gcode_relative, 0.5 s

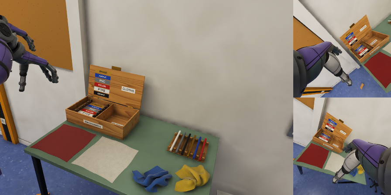R 375 -189 458, 0 0 -100, 100 0 0, 96, tips 15 -12 123, 21 106 124, 4 106 125, -13 107 122. L 514 154 491, 0 0 -100, -100 0 0, 96, tips 15 12 123, 21 -106 124, 4 -106 125, -13 -107 122. Base. Camera -7 -899 787, 76 46 -46, 54 -84 6

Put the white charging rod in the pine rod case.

M100 (base) 36.1 -69.4 0.0
